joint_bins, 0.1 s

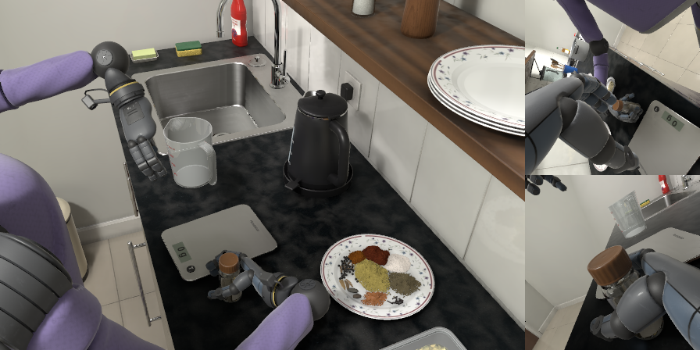R joints 16 26 2 68 99 -90 -19, 409 -261 43, -46 82 -34, 87 49 1, 49, tips 17 8 106, 26 72 107, 7 72 107. L joints 81 -1 -69 59 105 -79 -92, 485 -99 238, 24 -29 -93, 77 64 0, 70, tips 17 2 106, 26 -83 107, 7 -83 107. Torso joints 466. Camera -152 -634 810, 72 34 -61, 42 -91 -1

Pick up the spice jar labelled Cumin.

128 128 128 128 128 128 128 128 128 127 128 128 127 128 128 127 128 128 128 128 128 128 128 128 216 128 128 128 128 128 128 128 128 128 128
